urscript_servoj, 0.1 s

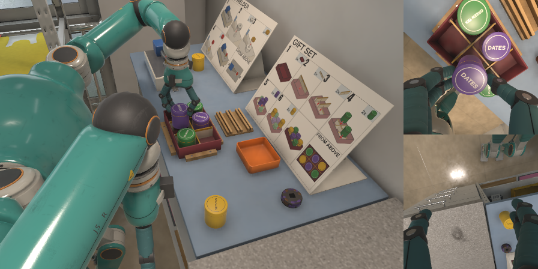R joints 119 108 -56 135 129 -104 -28, 292 -294 1071, 0 0 -100, 0 100 0, 126, tips 0 -75 146, 12 74 147, -12 74 147. L joints 109 80 -63 130 -72 93 42, 380 192 972, 0 -1 -100, 82 -57 1, 47, tips 0 32 145, 12 -32 146, -12 -32 146. Torso joints 405. Base. Camera 338 -568 1517, 11 75 -65, 99 -14 0
servoj([2.0825, 1.8798, -0.9766, 2.3553, 2.2579, -1.8086, -0.4894]) # right
rq_move(0) # right
set_thumb([0.000, -0.075, 0.146]) # right
set_index([0.012, 0.074, 0.147]) # right
set_middle([-0.012, 0.074, 0.147]) # right
servoj([1.8961, 1.3885, -1.0943, 2.2659, -1.2634, 1.6311, 0.7415]) # left
rq_move(161) # left
set_thumb([0.000, 0.032, 0.145]) # left
set_index([0.012, -0.032, 0.146]) # left
set_middle([-0.012, -0.032, 0.146]) # left
set_torso([0.405])
set_base([0.000, 0.000, 0.0000])

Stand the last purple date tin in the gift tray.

servoj([2.0820, 1.8801, -0.9771, 2.3549, 2.2574, -1.8084, -0.4903]) # right
servoj([1.8902, 1.3748, -1.1039, 2.2616, -1.2764, 1.6358, 0.7462]) # left
rq_move(190) # left
set_thumb([0.000, 0.008, 0.137]) # left
set_index([0.012, -0.013, 0.141]) # left
set_middle([-0.012, -0.013, 0.142]) # left
